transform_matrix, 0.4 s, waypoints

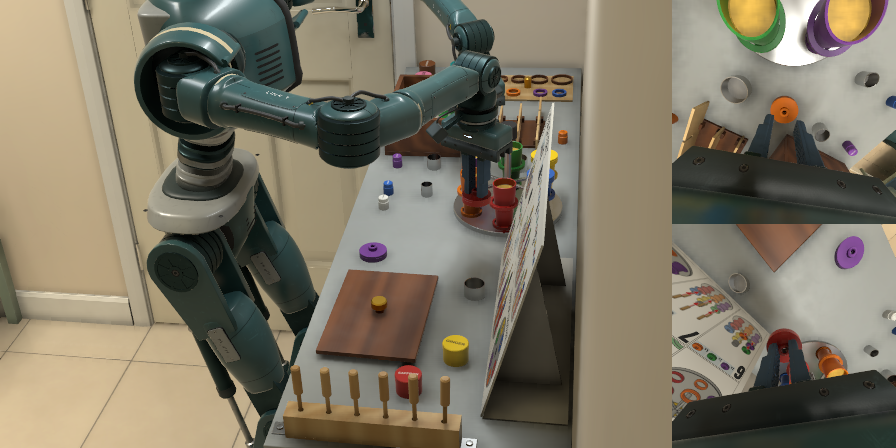R 480 -99 137, -1 0 -100, -87 49 1, 14. L 443 216 70, 0 0 -100, -95 -32 0, 29. Base. Camera 643 -1635 1009, -22 83 -52, 97 21 -8
right matrix: -0.485 -0.874 -0.011 0.480 -0.874 0.485 0.005 -0.099 0.001 0.012 -1.000 0.137; gripper: 0.014
left matrix: 0.319 -0.948 -0.003 0.443 -0.948 -0.319 0.002 0.216 -0.003 0.002 -1.000 0.070; gripper: 0.029
base: 0.000 0.000 0.000

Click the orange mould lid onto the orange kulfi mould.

right matrix: -0.514 -0.858 -0.005 0.511 -0.858 0.514 0.011 -0.020 -0.007 0.010 -1.000 0.134; gripper: 0.000
left matrix: 0.319 -0.948 -0.003 0.443 -0.948 -0.319 0.001 0.216 -0.002 0.002 -1.000 0.070
